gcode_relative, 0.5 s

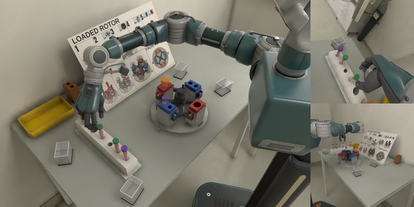R 593 47 933, -1 0 -100, 2 100 0, 36, tips 15 21 124, 23 72 125, 6 72 125, -10 40 66, -21 39 60. Base. Camera 263 551 1583, 17 -69 -71, -97 -23 -1

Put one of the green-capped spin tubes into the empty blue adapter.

G91 G1 X1.7 Y-0.3 Z-19.7 A0.0 B0.0 C0.0 S27.0
M100 (thumb) 0.0 5.5 0.0
M100 (index) 0.0 -5.2 0.0
M100 (middle) 0.0 -4.2 0.0
